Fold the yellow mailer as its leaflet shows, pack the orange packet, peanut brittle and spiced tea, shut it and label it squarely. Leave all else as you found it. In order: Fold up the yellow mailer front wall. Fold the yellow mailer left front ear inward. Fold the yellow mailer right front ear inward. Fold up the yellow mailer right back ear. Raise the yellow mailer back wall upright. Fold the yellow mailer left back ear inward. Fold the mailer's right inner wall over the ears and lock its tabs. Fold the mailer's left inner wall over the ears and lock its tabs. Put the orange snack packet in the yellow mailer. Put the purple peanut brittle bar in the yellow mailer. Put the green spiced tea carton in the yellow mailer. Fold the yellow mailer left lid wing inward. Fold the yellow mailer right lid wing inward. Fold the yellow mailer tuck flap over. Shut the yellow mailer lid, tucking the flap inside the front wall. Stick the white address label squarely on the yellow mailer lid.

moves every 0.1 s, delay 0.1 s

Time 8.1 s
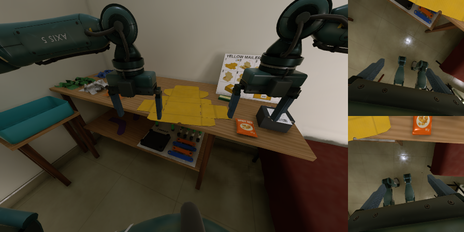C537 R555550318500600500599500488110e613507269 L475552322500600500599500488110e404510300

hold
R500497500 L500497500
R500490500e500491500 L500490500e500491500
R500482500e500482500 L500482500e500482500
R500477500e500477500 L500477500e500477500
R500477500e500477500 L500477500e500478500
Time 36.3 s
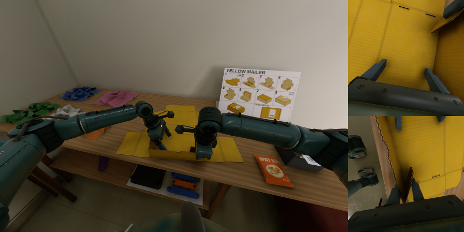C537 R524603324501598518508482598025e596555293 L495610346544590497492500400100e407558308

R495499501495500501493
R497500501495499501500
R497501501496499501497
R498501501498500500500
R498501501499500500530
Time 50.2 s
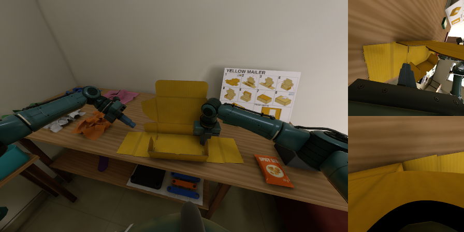C537 R535613347501600506600500492003e592558294 L454591358572568491566427482000e386552292

L509512539495493499500
L518513535500496500500
L527515518504495501500
L531516500508493502500
L522512485512490504500
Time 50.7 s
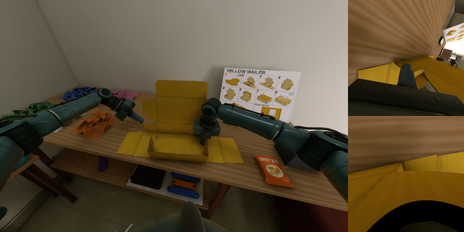C537 R535613347501600506600500492003e592558294 L462597372574567499567426494000e397555302

L511506477514488507500
L509503473514488512500e471482474
L514502474513491518500e485476488
L520502476511494522500e502476506
L525502481508496524500
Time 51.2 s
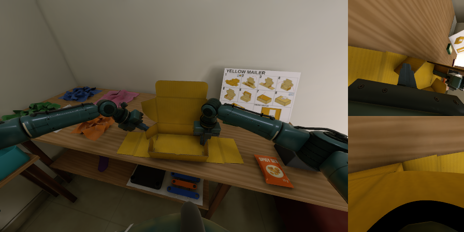C537 R535613347501600506600500492002e592558294 L470600359555578530583445491000e385550291

L529501488506498524500
L532500496505499522500
L532501504503499519500
L528501512503499516500
L523502516503500513500
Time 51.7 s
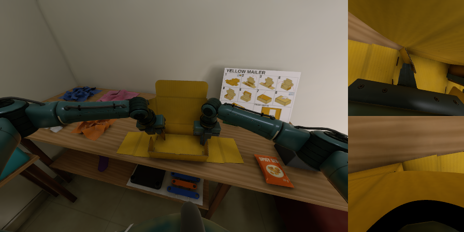C537 R535613347501600507600500492003e592558294 L485599355519589540598483490000e401542306

L516502517502500510500e532492515
L509502514501500506500
hold
hold
L500501503500500500500
